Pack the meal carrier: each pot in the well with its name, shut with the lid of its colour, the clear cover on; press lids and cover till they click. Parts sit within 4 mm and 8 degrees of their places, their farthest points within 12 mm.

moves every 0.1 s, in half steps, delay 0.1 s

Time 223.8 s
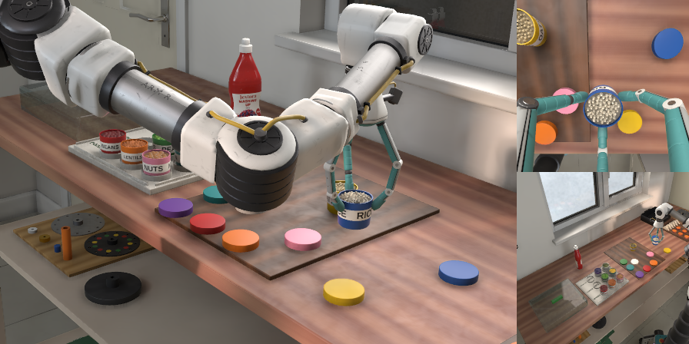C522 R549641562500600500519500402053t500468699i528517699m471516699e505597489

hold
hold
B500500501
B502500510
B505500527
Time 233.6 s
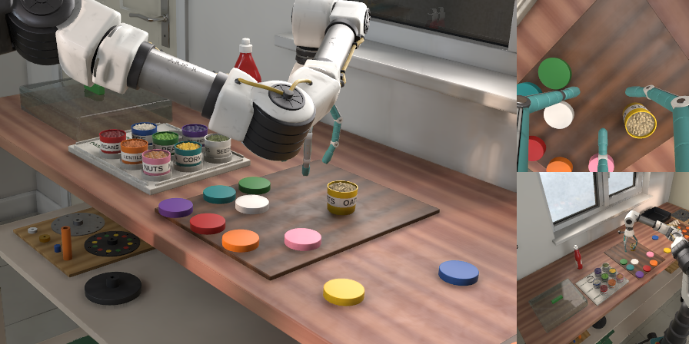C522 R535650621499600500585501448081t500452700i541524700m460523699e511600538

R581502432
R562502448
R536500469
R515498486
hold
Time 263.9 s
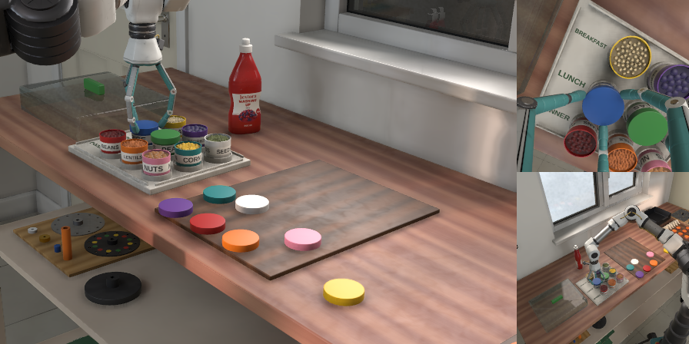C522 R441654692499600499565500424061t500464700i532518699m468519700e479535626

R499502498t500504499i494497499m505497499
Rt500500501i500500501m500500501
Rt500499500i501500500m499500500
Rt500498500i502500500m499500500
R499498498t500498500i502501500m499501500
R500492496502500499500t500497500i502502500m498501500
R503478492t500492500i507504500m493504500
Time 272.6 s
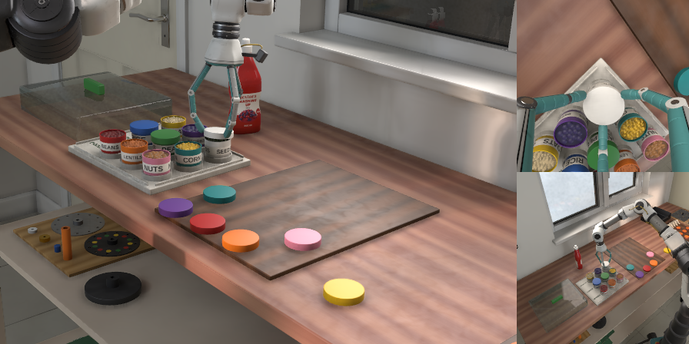C522 R485651677494599486448485416061t500464699i533519700m468519700e494532609

R492502488504500498500
R495504489509500496500i488493497m512495497
R496504491514500493500
R496506491518500491500
R495508494516500492500
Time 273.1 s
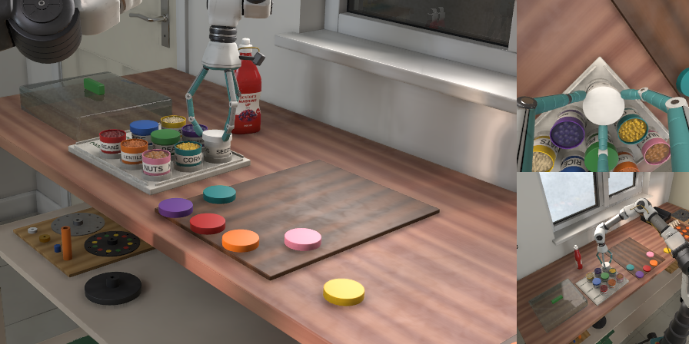C522 R484653675497600492448491415061t500464699i533519699m468519699e496530605

R496510495513500494500
hold
R499502498
hold
Rt500507499i488494498m510493498
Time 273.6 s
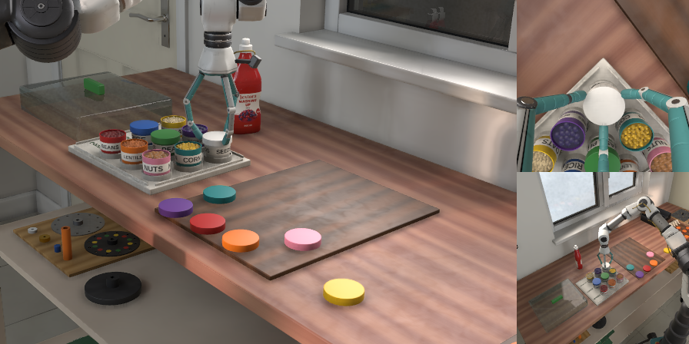C522 R484654676500600499448499415061t500465699i533519699m468520699e496529604

hold
Rt500505499i491496498m508495498
Rt500502500i497498500m503499500
R498500496t500499500i501500500m500501500
R498498496t500499500i501500500m499501500
Rt500498500i502501500m499501500
Rt500498500i502501500m498501500
R498494496t500494500i504502500m496502500
R499482498i502502500m497501500
R497468499i501501500m498500500
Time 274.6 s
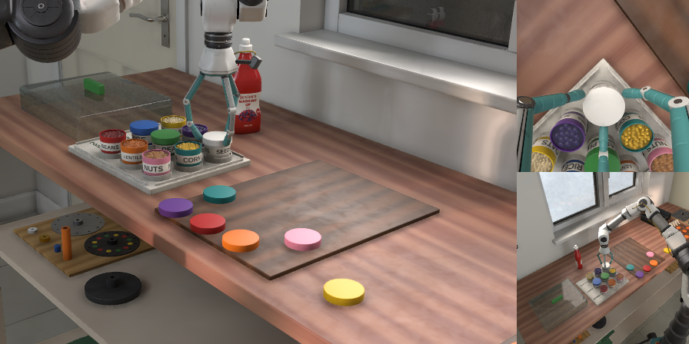C522 R484654676500600499448499415073t500458699i538522699m464522699e497529603

R496460497502500499500m499500500
R496458497
R497470495502500499500
hold
hold
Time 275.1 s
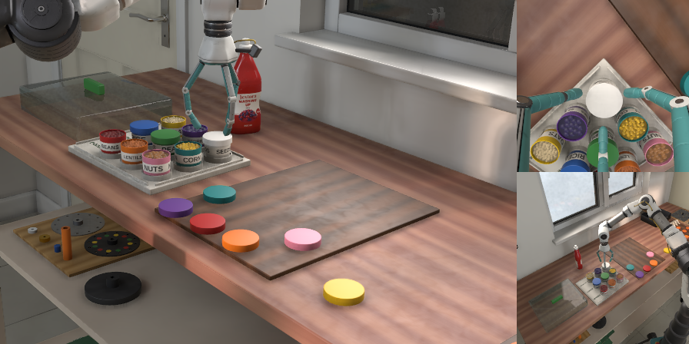C522 R484648676500600500448500415074t500457699i538522699m463522699e497526601

hold
hold
hold
R497496499
hold
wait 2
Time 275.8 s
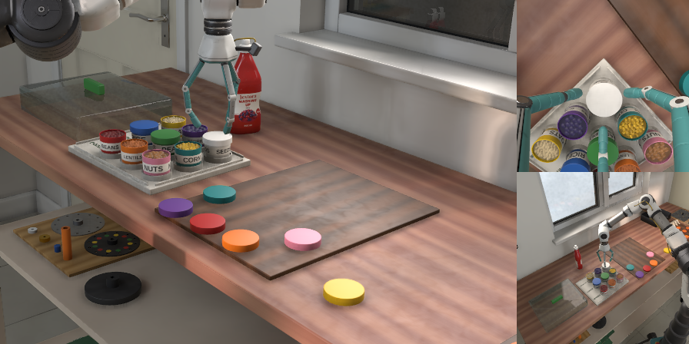C522 R484647676500600500448500415074t500457699i538522699m463522699e496526601

B501501499
B505506494
B512516484
B521528473
B529539463
B534545456
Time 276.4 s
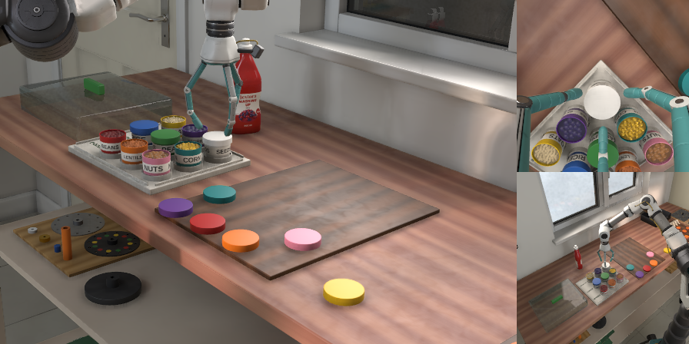C522 R484648674499600500443500418074t500457699i538522699m463522699e488525598

B536548453
B536547453
B534542457
B529535464
B521526473
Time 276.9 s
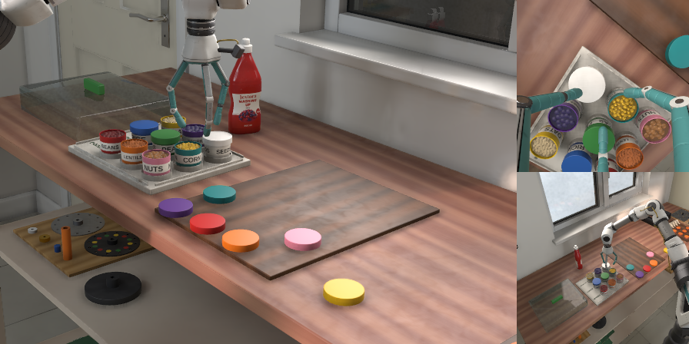C522 R475647669501600500430500428074t500457699i538522699m463522699e470526593

B512515483
hold
hold
hold
hold
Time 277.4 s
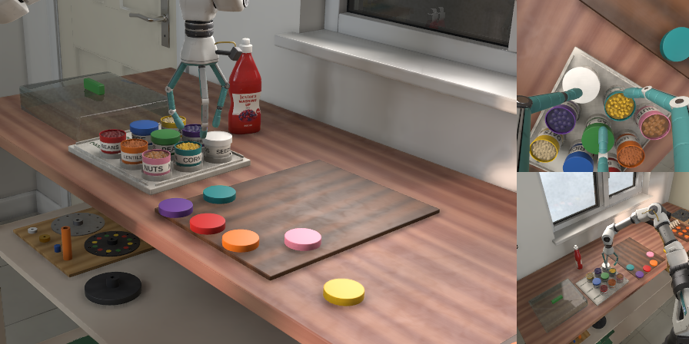C522 R476648668500600500427500431074t500457699i538522699m463522699e468527592

hold
hold
hold
R495494498
hold
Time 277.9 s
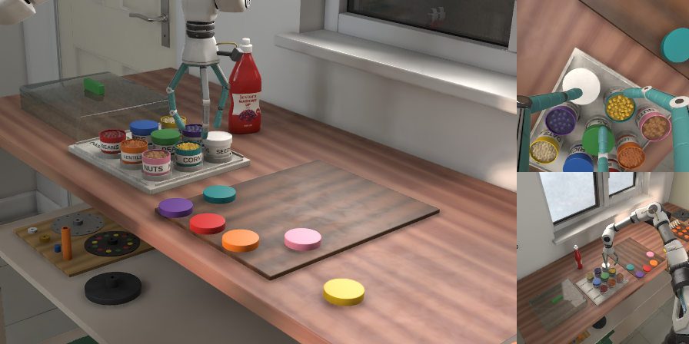C522 R475647668500600500427500431074t500457699i538522699m463522699e467526592

hold
R502498481t500498500i502501500m498501500
R508500461t500493500i506503500m493503500
R515500430
R521502406
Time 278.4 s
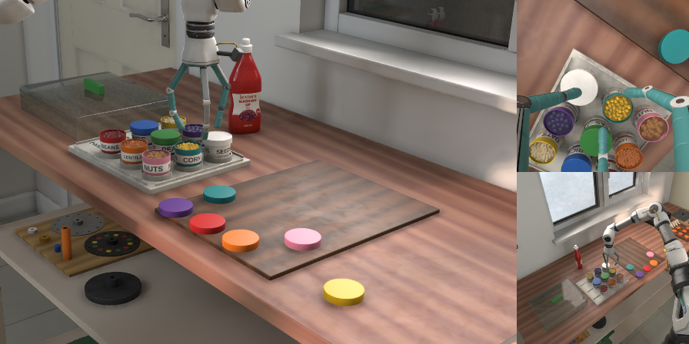C522 R476647664500600500427500431083t500452699i541524699m459524699e469526587

R526504388
R529506380
R530514377
R529520380
R526534388
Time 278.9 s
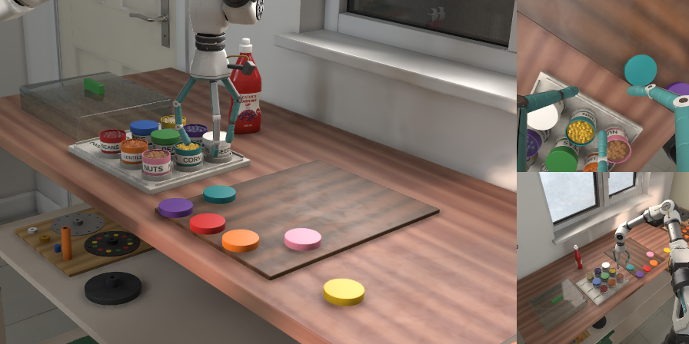C522 R484650638500600501427500431087t500450699i543525699m456525699e470523566

R524544402
R517548430
R511544457
R502530481
R498514492
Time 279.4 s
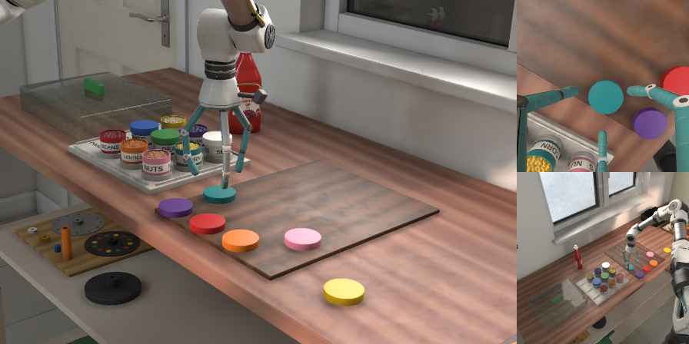C522 R488659624500600500427500431087t500450699i543525699m456525699e470525560

hold
hold
hold
R497514499t500503500i497499500m503499500
R496528497t500505500i496498500m505498500
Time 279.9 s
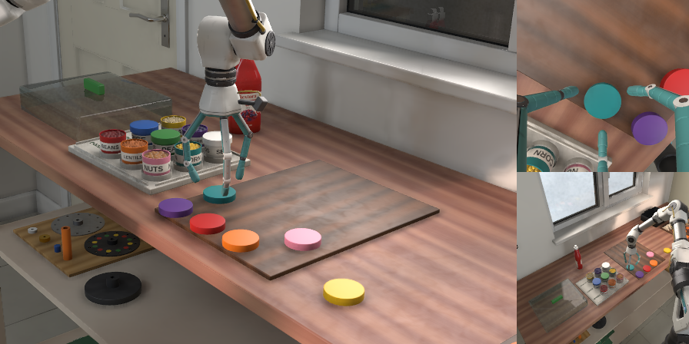C522 R488662624500600500427500431084t500452699i542524699m458524699e470525561

R496532497t500505500i496498500
R497522499t500505500i496497500m504497500
R497510499t500505500i496497500m504497500
Rt500505500i496498500m504497500
Rt500505500i496498500m504498500
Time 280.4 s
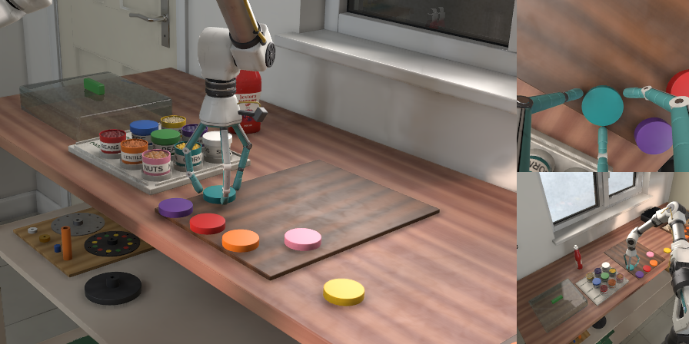C522 R488666624500600500427500431070t500459699i536521699m464521699e472529562

Rt500505500i496498500m504498500
Rt500505500i496498500m504498500
R496494497t500501500i496498500m500500501
R496476497t500503500m504498500
R496454500t500507498i492495498m510494498
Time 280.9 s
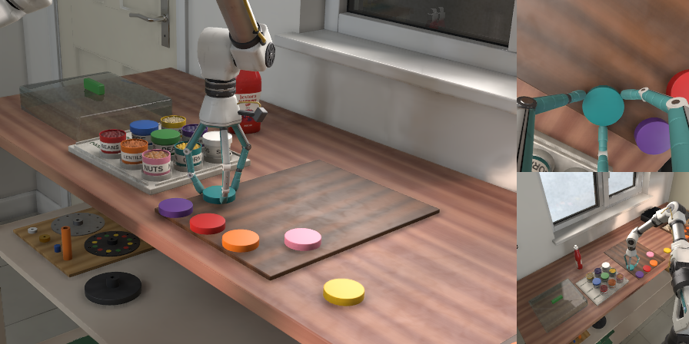C522 R488665623500600500427500431064t500463700i533519699m466520700e472528562

R489426514500496500500t500509498i490494498m512493497
R477408531500490500500
R462412560500478500500i490494498
R446432586500466500500
R435462605500458500500e513520556
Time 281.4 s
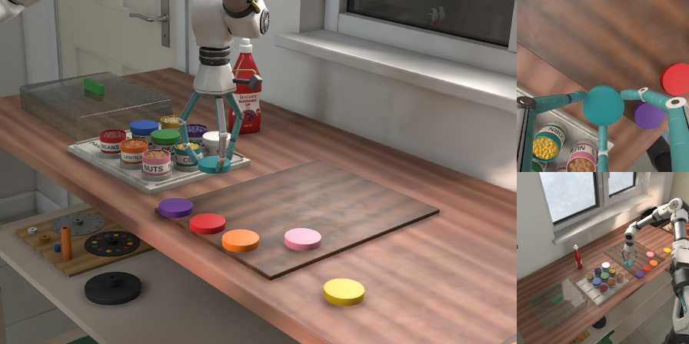C522 R483649632500600500435500424061t500464699i532519699m467519699e468521562

R432482613500456500500e520534570
R432494613500456500500e520540579
R436496606501456502500e516540579
R446496586503456501500e510534566
R458496565503458501500e506528550
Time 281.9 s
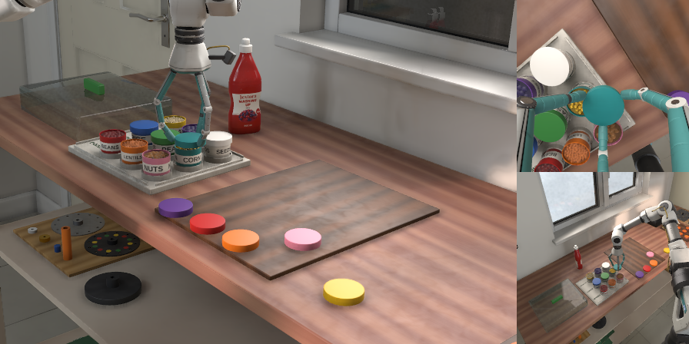C522 R469647655500600499464499407061t500464699i532519699m467519699e471527579

R473496537503472501500e506520526
Re505516511
hold
hold
hold
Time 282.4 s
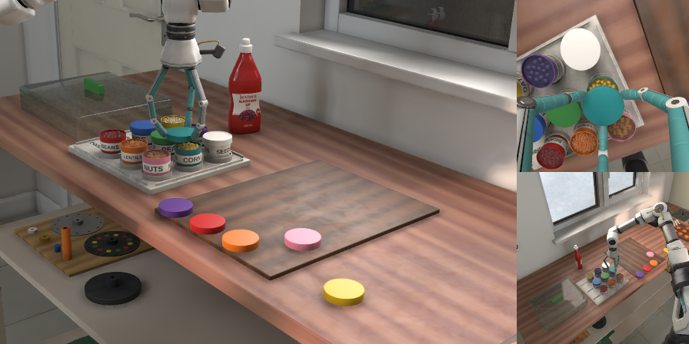C522 R466647660500600500476500403061t500464699i532519699m467519699e471528583

R515504508492500506500
R530512517486500511500
R530518517481498516500
R517520512485500514500
R504516503
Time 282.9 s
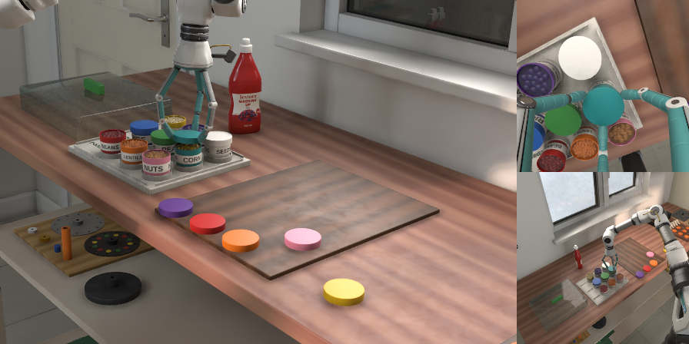C522 R470650663491599489477488404061t500464699i532519699m467519699e471533591

R496512497
R492506493
R490502489
R491502491503500496500
R491504491506500495500
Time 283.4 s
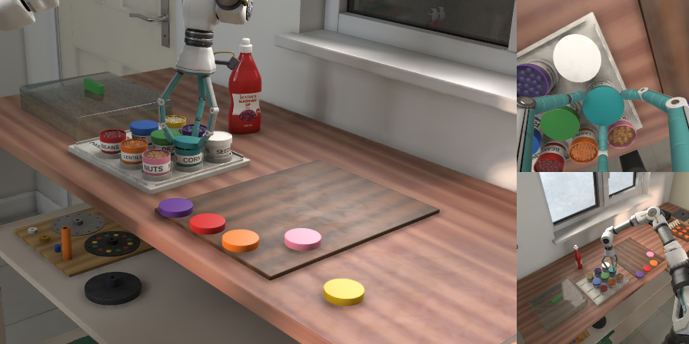C522 R469652662491599489477488404061t500464699i532519699m467519699e471534591

R493506495511500490500
R493506495515498486500
R496508495514500487500
R496508495511500490500
R496506497
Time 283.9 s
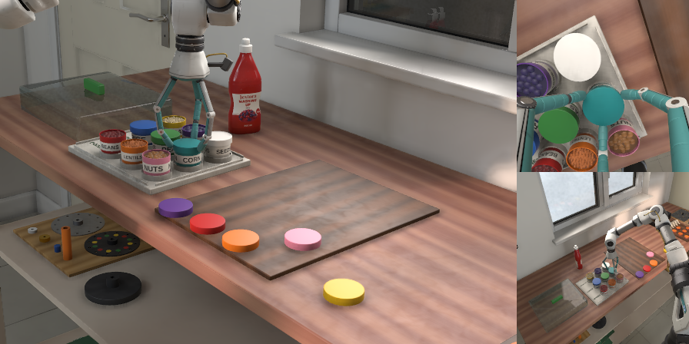C522 R469654662499600499476499403061t500465699i532519699m467519699e472533587

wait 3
R499500498t500503500i494497499m505496499
Rt500499500i500500501m500500501
R499498498i501500500m499500500
Rt500499500i501501500m499501500
Rt500498500i502501500m499501500
R498494496t500497500i502501500m498501500
R500480491t500491500i507504500m493504500
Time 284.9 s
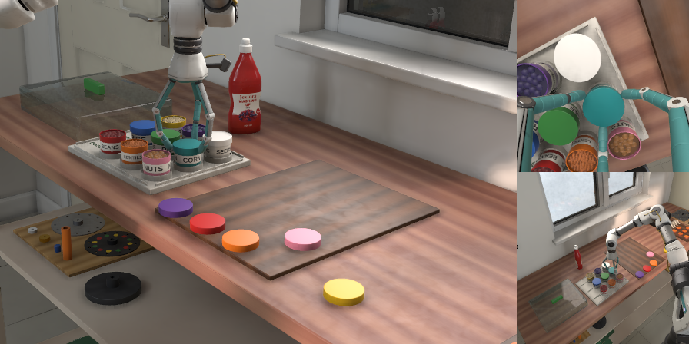C522 R469655662500600499476499403066t500462699i535520700m465521699e472533587

R503464479t500489500i509505500m491505500
R514456447i507504500m494503500
R525462413t500496500
R532474387
R535486374e488470401
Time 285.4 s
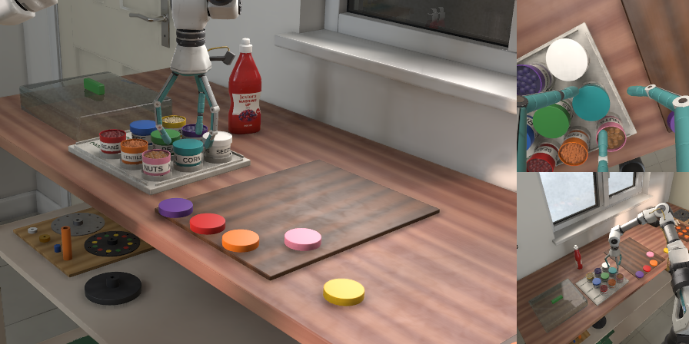C522 R473648652500600500476500403087t500450699i543525699m457525699e472529572

R539494373
R540500370
R540502370
R541504367499500498500
R540504370
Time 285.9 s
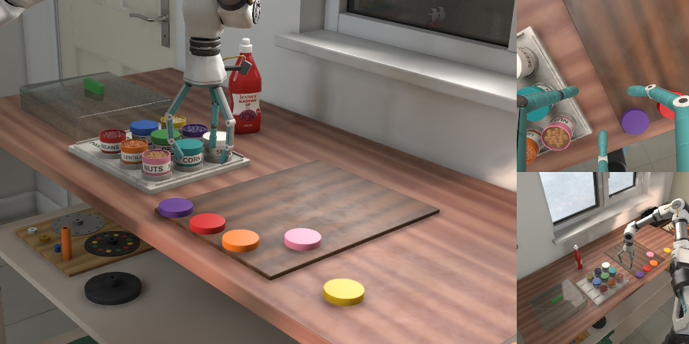C522 R482648625500600500476500403087t500450699i543525699m457525699e466520552

R539506368
R540506370
R540508370
R540510370
R539516373500500500500
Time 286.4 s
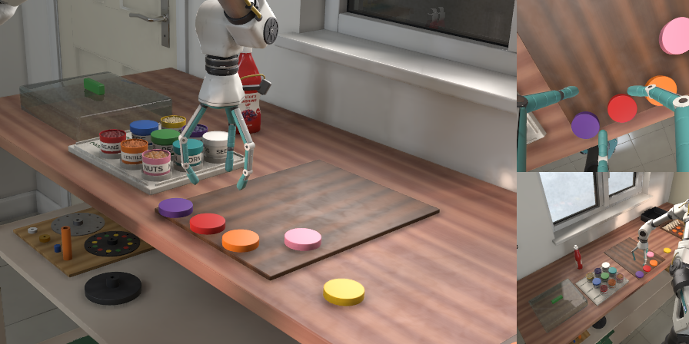C522 R493650594500600500476500403087t500450699i543525699m457525699e459516535

R538526380
R533538393
R524546422
R512546452
R505532478
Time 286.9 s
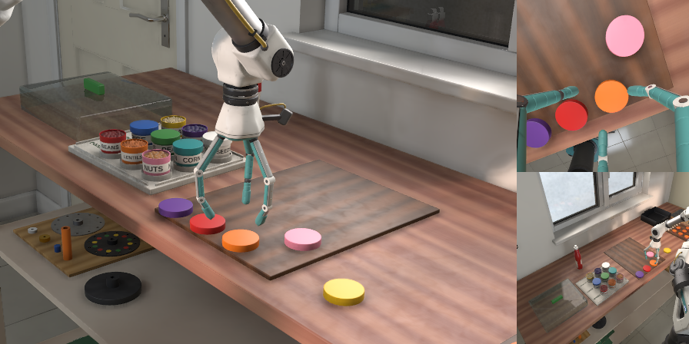C522 R500657574500600501476500403087t500450699i543525699m457525699e457521525

hold
hold
hold
hold
hold
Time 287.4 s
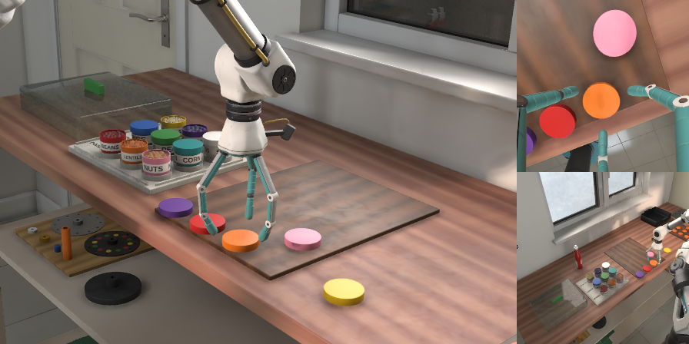C522 R500660572500600500477500403087t500450699i543525699m457525699e458522526

hold
R497498504
hold
R497500504
R497498504
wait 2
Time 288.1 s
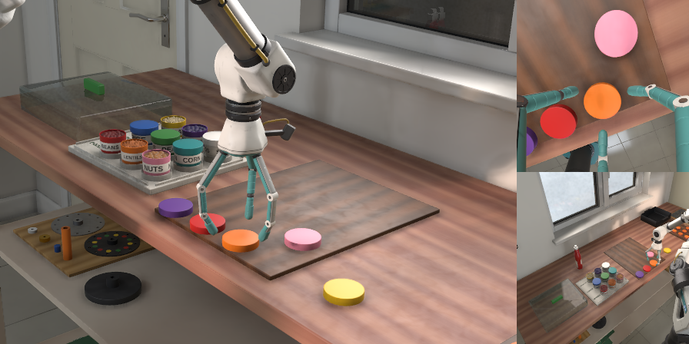C522 R500660572500600500477500403087t500450699i543525699m457525699e458522526

R496514502t500505500i496497500m504497500
R498528501
R498532501t500505500i496497500m504497500
R498522501t500505500i496498500m504498500
R496510502t500505500i496498500m504498500
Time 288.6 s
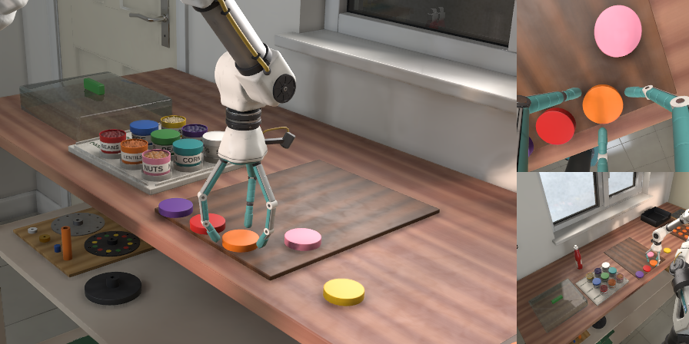C522 R500665572500600500476500403075t500457699i539522700m462522699e460524527

Rt500505500i496498500m504498500
Rt500504500i496498500m504498500
Rt500504500i496498500m504498500
Rt500504500i496498500m504498500
R497494499t500499500i496497500m501500500
R498476501t500503500i495497499m505497499
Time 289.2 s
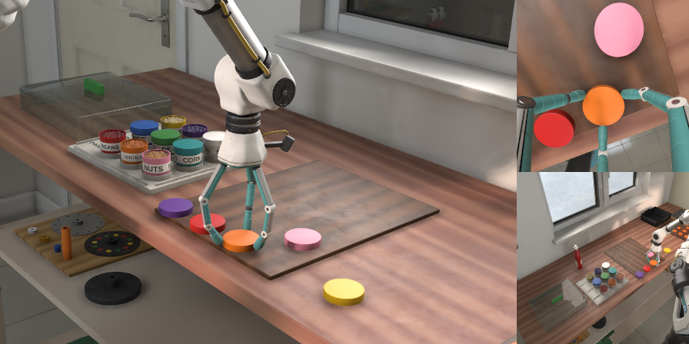C522 R500666573500600500477500403063t500463699i533519700m467519700e460525528

R495452504t500508499i490494498m511494498
R484424521500498500500t500509499i490495498m511493498
R469406542500496500500
R449416569500492500500i490494498
R435436591500488500500
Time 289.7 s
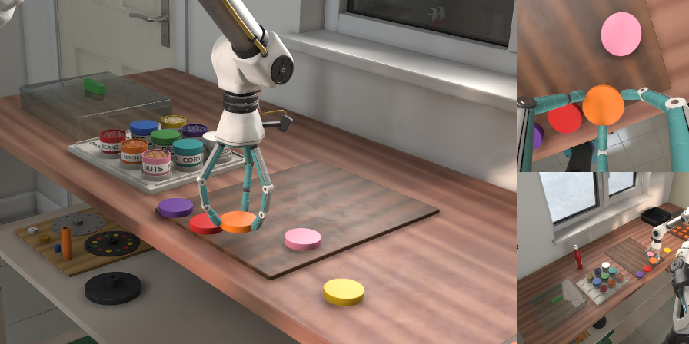C522 R497653577500600500478500402061t500464699i532519700m467518699e454516527

R423464608500484500500
R420482616500484500500e526498554
R419494617500482500500e535508563
R417498618501484502500
R419498617501484502500
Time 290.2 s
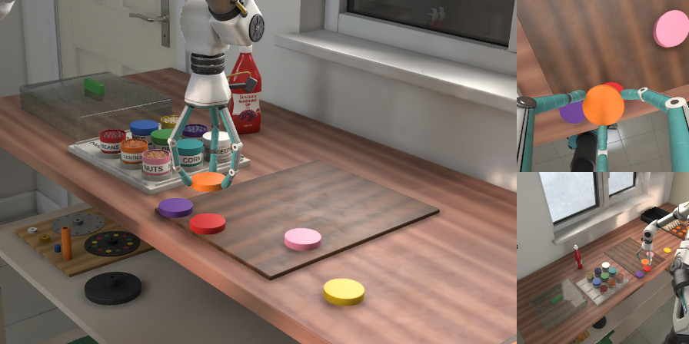C522 R481647600501600500490500401061t500464699i532519700m467518699e458512540

R417498618501484502500
R417498618500484500500
R417498618502484499500
R416498616502482499500
R416498616503482501500
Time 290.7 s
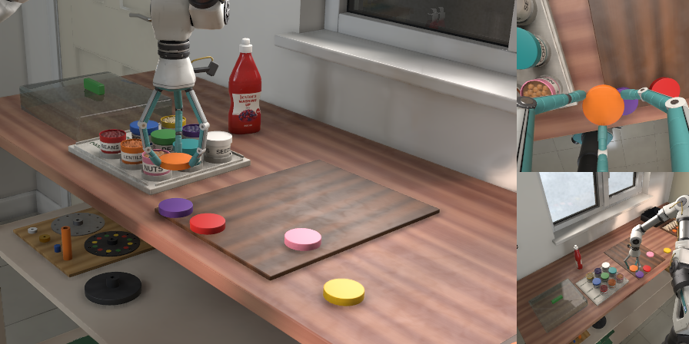C522 R463647625501600499502499400061t500464699i532519700m467518699e466517559

R416498616501484502500
R419496617501484502500e525548603
R420496614503484501500e511532610
R423494608503484501500m511495498
R432496590503484501500
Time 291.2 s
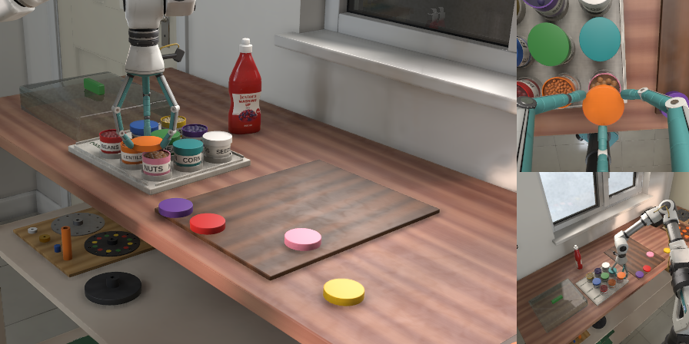C522 R446647650500600499514499401061t500464699i532519700m467518699e469525583

R448496567503484501500
R467498538503488501500
hold
hold
R497496499
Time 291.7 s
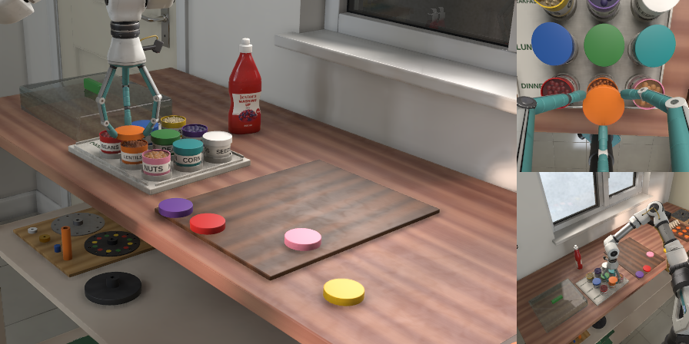C522 R437647661500600500523500403061t500464699i533518700m468519699e466524593

hold
R498498501
R508504512494500505500
R518512523486500511500
R520518524482500513500
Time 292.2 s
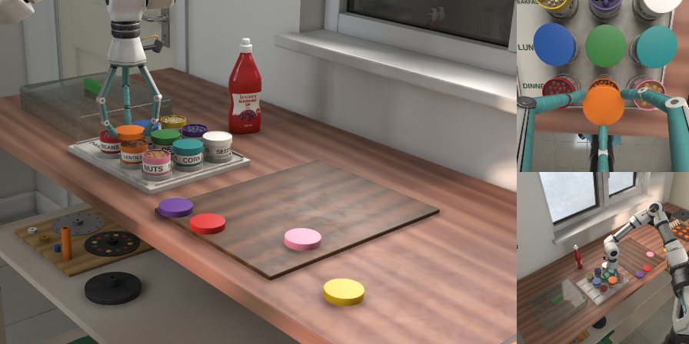C522 R438647662498600498523499403061t500464699i533518700m468519699e467526595

R512520516483500510500
R502516504
R496512497i489495498m510493498
R494506492
R493504490
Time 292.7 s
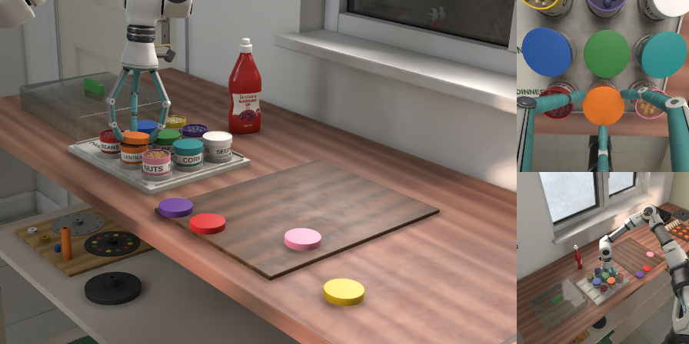C522 R440651664493599489523491403061t500464699i532519700m467518699e467530601

R493502490504500498500
R493504490507500497500
R494506492514500491500
R495506494517500490500
R494508496517500490500t500508498i490493498m511495498
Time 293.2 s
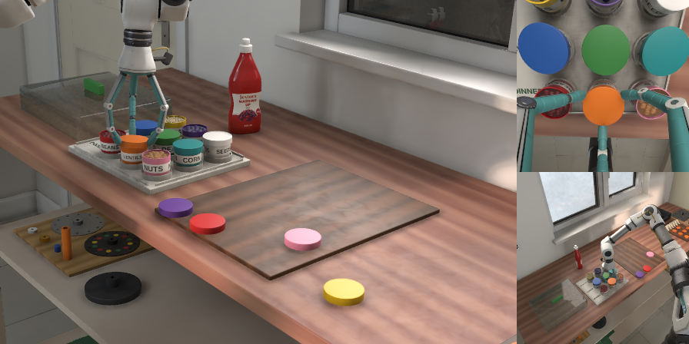C522 R439653663495600494523495403061t500464699i532519700m467518699e467529598

R496508497513500494500
R496506497
hold
hold
Rt500505500i492495499m508495499
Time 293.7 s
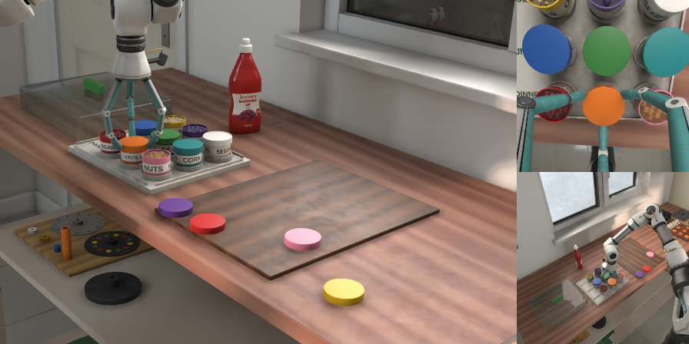C522 R439655663499600501523501403064t500463699i534519700m466520700e467528597

Rt500502500i497498500m503498500
Rt500499500i501500500m499500500
R499498498i501501500m499501500
Rt500498500i502501500m498501500
R498494496t500498500i502501500m498501500
R502480490t500494500i505503500m496503500
R509464478t500489500i509505500m491505500
R529456449499504498500
R546462416499508498500
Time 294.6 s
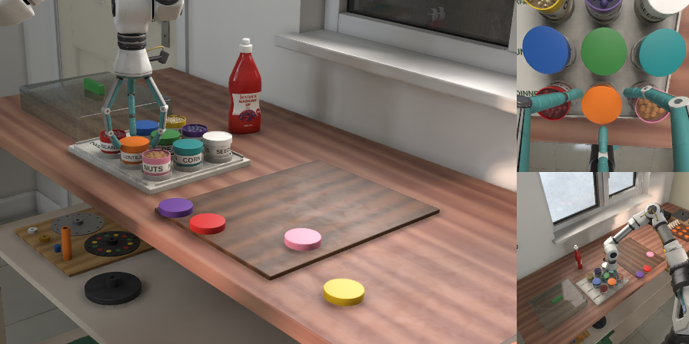C522 R441651662499600501523501403081t500453699i541524700m459524700e469527590

R558476394499510498500t500498501e524508369
R560488385500510500500e507494372
R564496383499510498500
R564500380497510499500
R565504378497510499500
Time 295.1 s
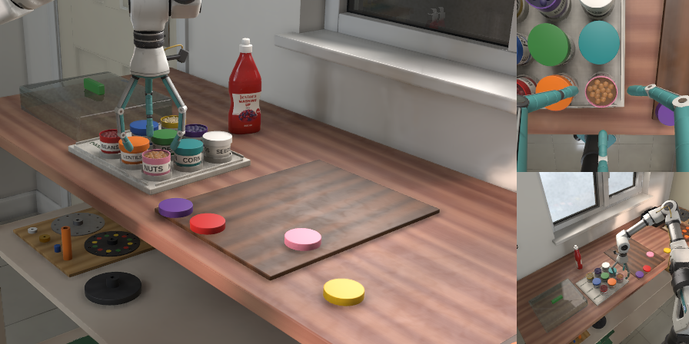C522 R454647639500600502516502401088t500450700i544525700m457525700e470523564

R567506377497512499500
R569506376497512499500
R570508378499512498500
R570510378499510498500
R567516377499510498500
